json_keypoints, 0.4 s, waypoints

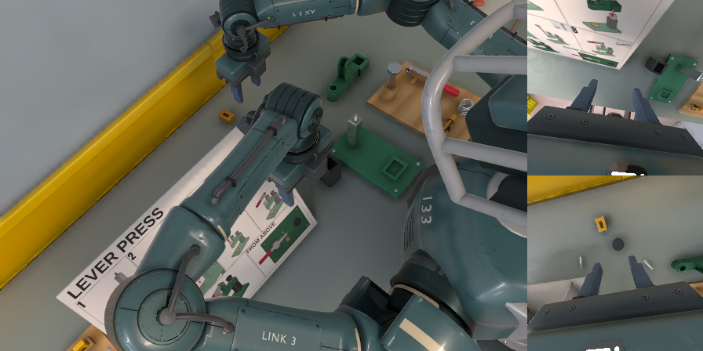R 577 -32 146, 11 1 -99, 4 -100 -1, 48. L 320 94 191, 0 0 -100, 0 -100 0, 61. Base. Camera 73 342 852, 41 -29 -87, -74 -66 -13
{"right": {"points": [563.8, -33.4, 265.2, 575.7, 1.6, 146.2, 578.1, -66.0, 145.7]}, "left": {"points": [319.7, 93.9, 311.5, 319.6, 53.2, 191.4, 319.6, 134.7, 191.5]}, "base": [0.0, 0.0, 0.000]}

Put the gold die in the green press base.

{"right": {"points": [597.3, -13.0, 167.6, 633.3, 26.0, 54.8, 640.2, -41.3, 54.1]}, "left": {"points": [319.6, 93.8, 311.4, 319.6, 53.1, 191.4, 319.6, 134.5, 191.4]}, "base": [-0.2, 0.0, 0.000]}
